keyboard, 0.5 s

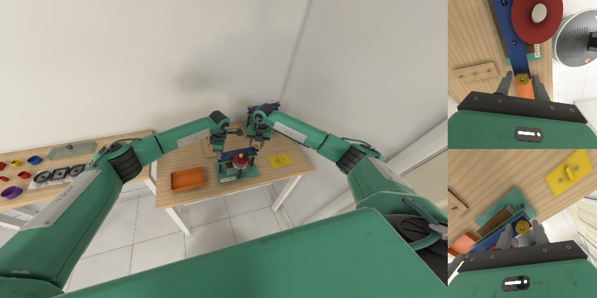R 172 595 544, 0 100 -1, 98 0 -20, 44. L -21 595 493, 0 100 1, -14 1 -99, 44. Base. Camera 1586, 0 75 66, 100 0 0

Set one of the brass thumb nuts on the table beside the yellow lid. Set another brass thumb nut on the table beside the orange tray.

R> s1 e60 L> e60
